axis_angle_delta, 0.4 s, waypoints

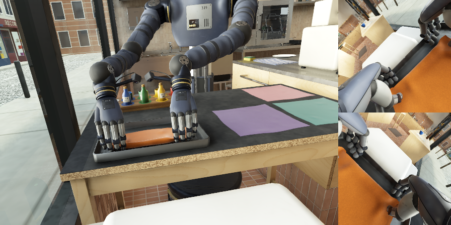R 737 -233 28, 1 0 -100, 89 46 1, 32, tips 15 24 124, 21 70 126, 4 70 125, -13 71 121, -27 73 109. L 683 -63 28, 1 0 -100, -100 -10 -1, 31, tips 15 -24 124, 21 -70 126, 4 -70 125, -13 -71 121, -27 -72 109. Base. Camera 1254 11 311, -93 -16 -34, -15 99 -7

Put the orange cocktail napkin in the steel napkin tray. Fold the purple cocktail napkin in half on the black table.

right position: -0.1 0.0 2.8; rotation: 0.04 0.96 -0.28 0.1; gripper: 4.2; thumb: 0.0 -0.5 0.0; index: 0.0 0.5 0.0; middle: 0.0 0.6 0.0; ring: 0.0 0.5 0.0; little: 0.0 0.5 0.0
left position: 0.0 0.0 2.9; gripper: 4.3; thumb: 0.0 0.6 0.0; index: 0.0 -0.5 0.0; middle: 0.0 -0.5 0.0; ring: 0.0 -0.5 0.0; little: 0.0 -0.5 0.0
